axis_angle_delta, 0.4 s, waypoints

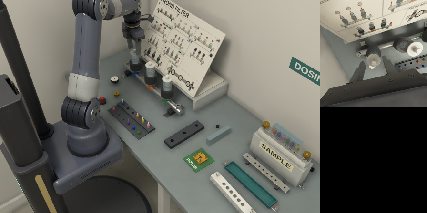R 460 253 975, 0 -1 -100, 1 -100 1, 52. Base. Camera -233 -850 1892, 43 57 -70, 79 -61 -1

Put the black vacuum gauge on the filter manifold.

position: -2.7 1.0 1.3; rotation: 0.00 0.00 1.00 12.9
base: 0.0 0.0 0.0
